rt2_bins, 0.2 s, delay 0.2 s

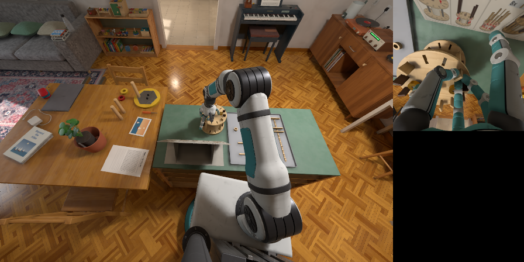R 609 251 176, 3 2 -100, 56 83 4, 9, tips 0 -11 146, 90 -29 145, 8 10 147, -8 10 147, -90 -29 144. Base. Camera 10 203 995, 50 10 -86, 20 -98 0

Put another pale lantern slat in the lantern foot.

0 132 103 146 131 126 120 232 128 128 128 138 125 122 128 128 128 128 128 128 119 125 122 128 128 128
